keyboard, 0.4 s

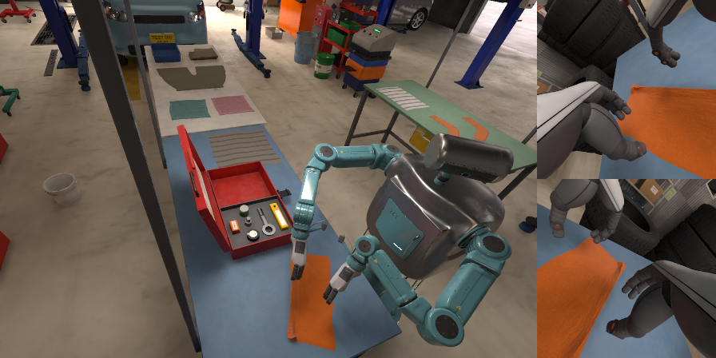R 192 918 492, 0 100 0, -17 0 -99, 52, tips 15 13 125, 21 81 125, 4 80 125. L 316 918 411, 0 100 0, 66 0 76, 53, tips 15 -13 124, 21 -81 125, 4 -80 125. Base. Camera 1030, 6 68 73, 100 -9 0

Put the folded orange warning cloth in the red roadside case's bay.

R> d15 f1 s24 q16 L> d10 f1 w23 q10
